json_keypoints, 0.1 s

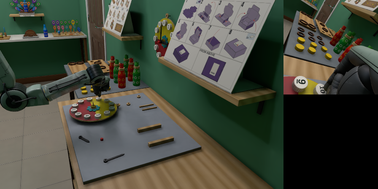R 577 -154 79, 20 17 -96, 87 42 26, 0, tips 27 53 97, 23 58 149, 8 52 90, -14 48 79. Base. Camera -303 -932 610, 79 45 -42, 51 -86 2
{"arm": {"points": [552.9, -174.8, 194.3, 568.6, -158.2, 76.1, 586.0, -149.9, 81.3], "thumb": [27.1, 53.2, 96.8], "index": [23.1, 57.9, 149.0], "middle": [7.6, 52.5, 89.6], "ring": [-13.6, 48.0, 79.4]}, "base": [0.0, 0.0, 0.000]}

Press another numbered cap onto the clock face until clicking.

{"arm": {"points": [551.9, -169.4, 182.1, 567.7, -152.4, 64.0, 585.1, -144.1, 69.2], "thumb": [27.5, 53.5, 96.7], "index": [22.9, 57.8, 149.4], "middle": [7.5, 52.4, 90.1], "ring": [-13.6, 48.0, 79.3]}}
